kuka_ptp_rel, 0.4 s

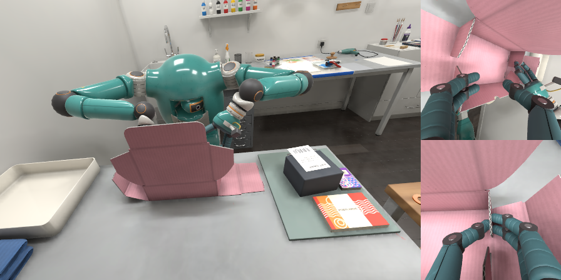R joints 115 64 -80 124 -132 80 3, 582 -113 850, 69 2 -73, 1 -100 -3, 0, tips 0 -7 143, 12 7 144, -12 8 145. L joints 97 75 -50 110 -74 60 -23, 539 89 912, 18 -65 -74, 12 -73 67, 40, tips 0 29 145, 12 -27 147, -12 -28 147. Torso joints 330. Base. Camera 1044 119 1293, -83 -2 -56, 4 99 -9

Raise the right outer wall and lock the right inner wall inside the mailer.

L: PTP_REL {A1 -0.39, A2 -3.50, A3 -0.94, A4 -6.05, A5 -0.67, A6 0.43, A7 -4.03}
L: GRIP(39.8)
